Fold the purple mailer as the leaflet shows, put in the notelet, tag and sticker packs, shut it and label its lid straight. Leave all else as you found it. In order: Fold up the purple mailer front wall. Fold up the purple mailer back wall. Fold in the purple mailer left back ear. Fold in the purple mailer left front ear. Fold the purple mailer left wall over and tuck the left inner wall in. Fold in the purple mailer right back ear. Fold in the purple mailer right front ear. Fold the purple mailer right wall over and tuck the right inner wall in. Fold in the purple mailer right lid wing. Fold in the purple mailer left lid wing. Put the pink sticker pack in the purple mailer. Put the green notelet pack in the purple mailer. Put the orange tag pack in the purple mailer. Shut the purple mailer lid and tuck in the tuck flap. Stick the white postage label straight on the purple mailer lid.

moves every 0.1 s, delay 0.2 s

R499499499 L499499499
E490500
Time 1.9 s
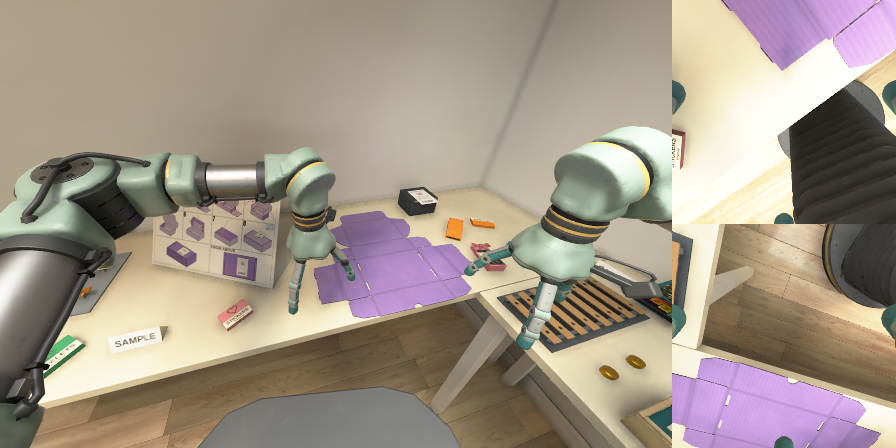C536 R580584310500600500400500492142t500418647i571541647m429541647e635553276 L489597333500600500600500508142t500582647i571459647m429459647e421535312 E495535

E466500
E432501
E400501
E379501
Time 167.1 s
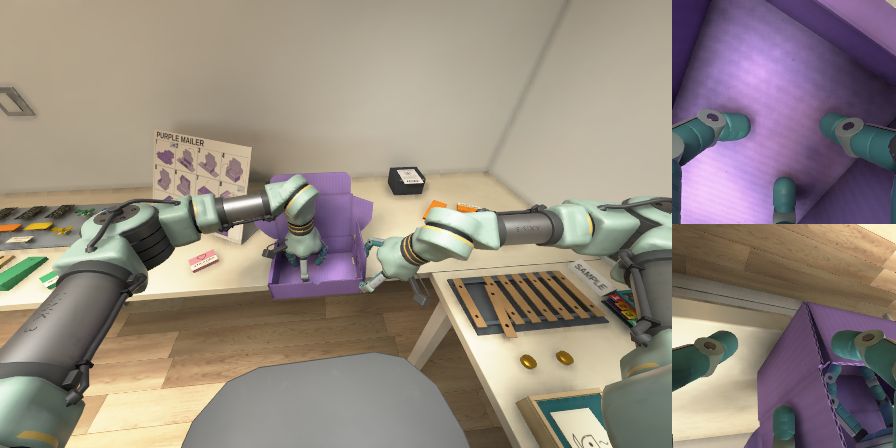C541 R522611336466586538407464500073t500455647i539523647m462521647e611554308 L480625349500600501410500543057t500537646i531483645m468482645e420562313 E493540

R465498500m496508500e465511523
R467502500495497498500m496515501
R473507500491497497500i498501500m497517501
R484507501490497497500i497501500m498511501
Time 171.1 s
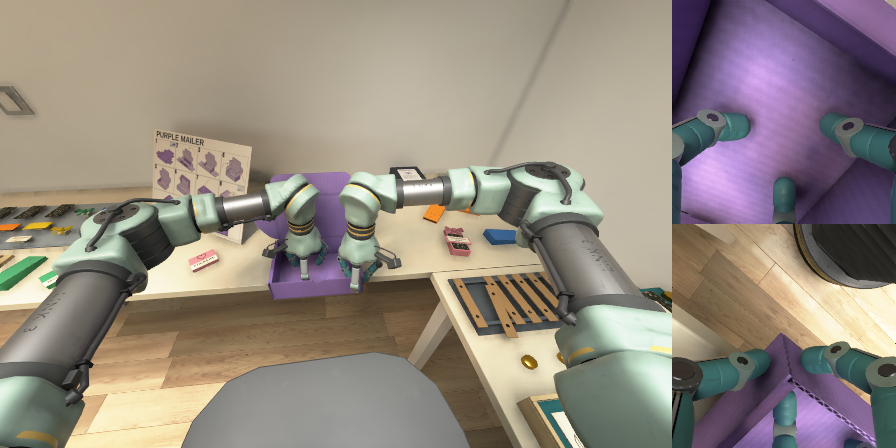C541 R515619334501600490404498471026t500481644i519510643m480512644e582550324 L481625349500600501410500543057t500537646i531483645m468482645e420561313 E493540

R501498497
Rm507491496
hold
hold
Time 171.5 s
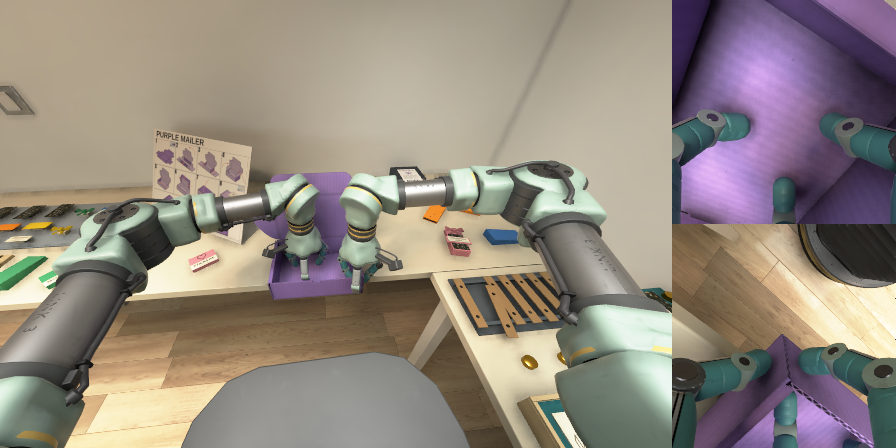C541 R515619334500600493404498471025t500481644i518510643m481513644e582549324 L481625349500600501410500543057t500537646i531483645m468482645e420561313 E493540

R498498501499501500500t500508497i496497498m506493497
R495498503498501499500t500503499i499499499m502497499
R494500504495500499500t500499500i501500500m499500500
R493503505493499500500t500498499i501501500m497502500
R494506505492498500500t500499499i501502500
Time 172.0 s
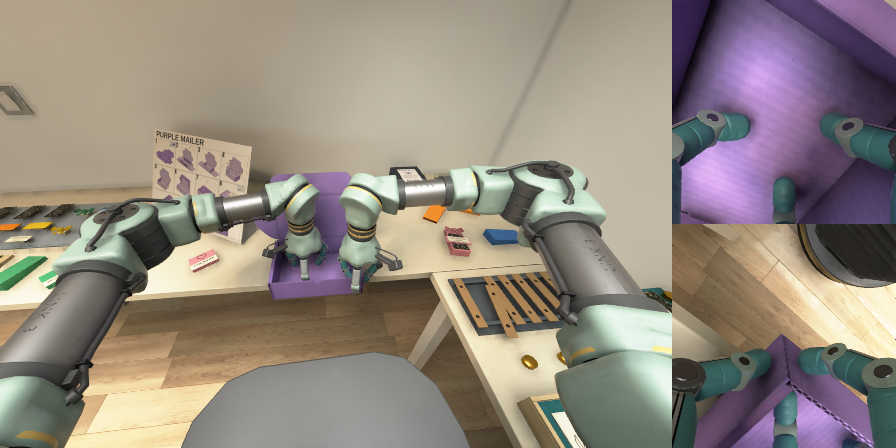C541 R514619334501600491404498471026t500480645i519509644m482512644e581549325 L481625349500600501410500543057t500537646i531483645m468482645e420562313 E493540

R496509505491497500500
R497510503493497500500
R498510502495497500500m498499500
R499508501497497500500t500504499i497500499
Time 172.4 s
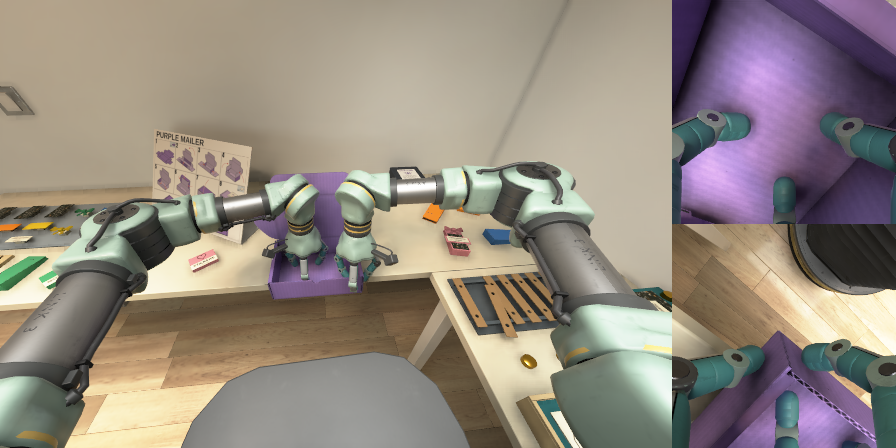C541 R513620335501599483405496469034t500475645i522511644m479515644e578551326 L481625349500600501410500543057t500537646i531483645m468482645e420562313 E493540

R499505501t500505499i496500499m499498501
Rt500506499
Ri495499499m499497501
Rt500506498
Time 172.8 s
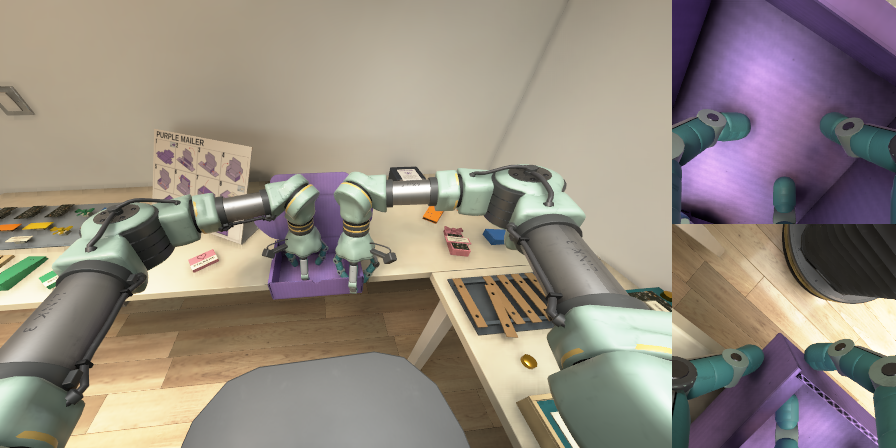C541 R513622335502598479406495467035t500475645i523512644m478516645e577552326 L481625349500600501410500543057t500537646i531483645m468482645e420562313 E493540

Rt500507498m499497500
Rt500505499m503495499
R500502499t500516493i481489491m520487490
R501501498t500527485i468482479m533479477
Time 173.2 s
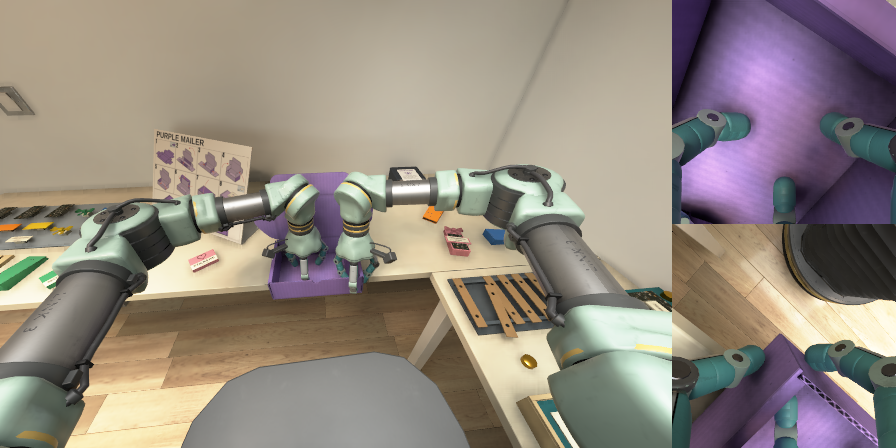C541 R513622335502598479406495467035t500476645i522512644m477515645e577552326 L481625349500600501410500543057t500537646i531483645m468482645e420562313 E493540

R503501497501500501500t500531482i464480474m533480475
R504502497502499501500t500531482i466480474m523480481
R504502497503499501500t500531481i467479474m511481489
R505502496503499500500i468478474m508480492
